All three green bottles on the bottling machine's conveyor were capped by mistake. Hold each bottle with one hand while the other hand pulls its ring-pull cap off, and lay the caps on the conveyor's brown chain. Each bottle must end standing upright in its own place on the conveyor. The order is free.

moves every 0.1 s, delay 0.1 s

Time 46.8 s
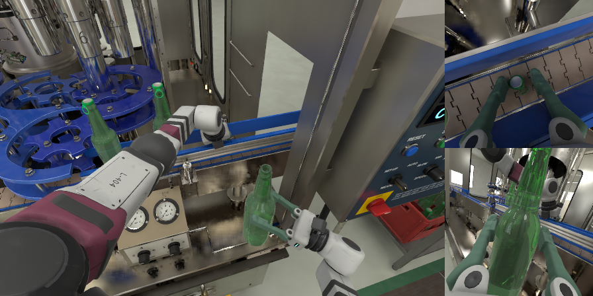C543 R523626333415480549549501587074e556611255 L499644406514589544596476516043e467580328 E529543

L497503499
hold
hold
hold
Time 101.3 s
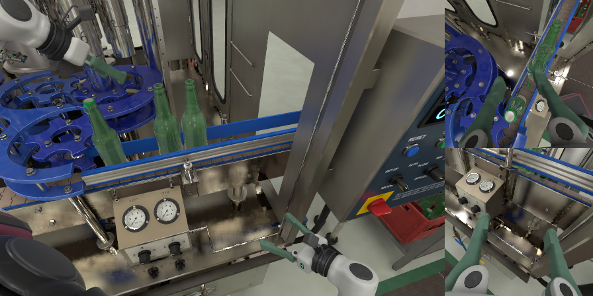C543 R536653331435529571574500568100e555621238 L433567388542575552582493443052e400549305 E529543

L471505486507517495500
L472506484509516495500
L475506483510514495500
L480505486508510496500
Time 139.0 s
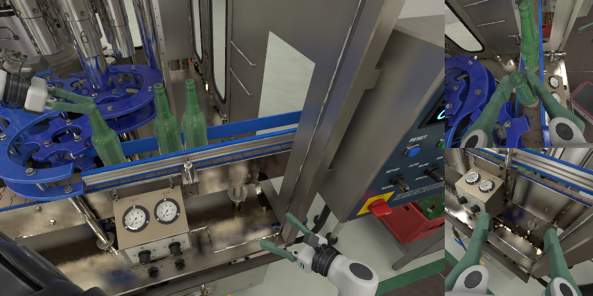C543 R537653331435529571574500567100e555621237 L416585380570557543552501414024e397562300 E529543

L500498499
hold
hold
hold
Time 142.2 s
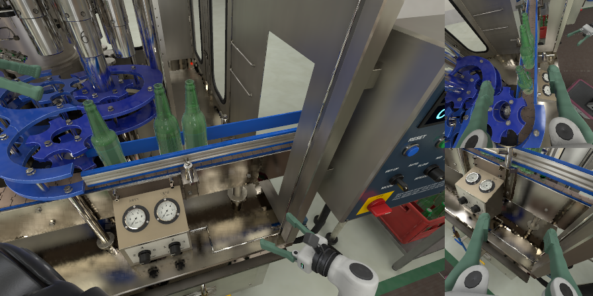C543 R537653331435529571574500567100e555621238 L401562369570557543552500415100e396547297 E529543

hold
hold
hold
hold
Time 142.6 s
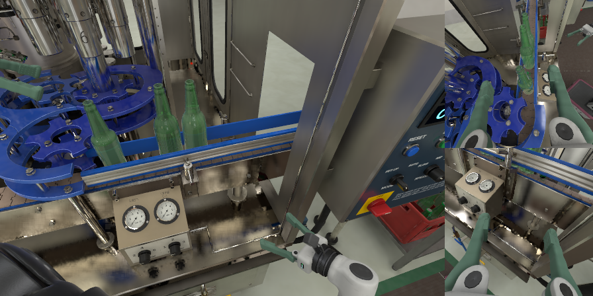C543 R537653331435529571574500567100e555621238 L401562369570557543552500415100e395547297 E529543

done
